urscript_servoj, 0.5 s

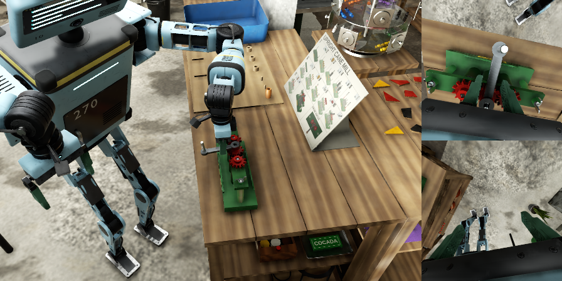R joints 0 136 33 110 132 -81 38, 408 -303 389, 0 0 -100, 0 -100 0, 110. L joints 105 38 -88 103 -95 90 -73, 485 169 165, 1 1 -100, -67 74 0, 36. Torso joints 462. Base. Camera 981 -477 1012, -46 54 -71, 79 61 -4
servoj([0.0005, 2.3693, 0.5720, 1.9196, 2.3037, -1.4096, 0.6573]) # right
rq_move(0) # right
servoj([1.8291, 0.6611, -1.5425, 1.7895, -1.6501, 1.5645, -1.2744]) # left
rq_move(173) # left
set_torso([0.462])
set_base([0.000, 0.000, 0.0000])

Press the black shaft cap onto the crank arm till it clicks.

servoj([0.0042, 2.3694, 0.5731, 1.9195, 2.3049, -1.4118, 0.6577]) # right
servoj([1.9046, 0.8454, -1.5129, 1.9390, -1.5708, 1.6225, -1.1928]) # left
set_base([0.000, 0.000, 0.0003])
